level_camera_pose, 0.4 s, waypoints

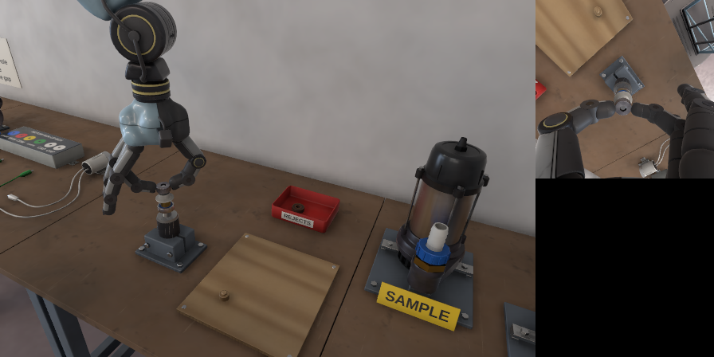R -191 359 580, -2 100 -2, -92 -3 -38, 23, tips 0 -26 158, 30 95 176, 0 20 160, -30 94 176. Camera 1274, 1 50 87, 100 -3 0
R452590395498600498408497462023t500500500i500500500m500500500r500500500

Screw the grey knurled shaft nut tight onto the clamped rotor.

R452590395498600497414497449029t500496500i500501500m500505500
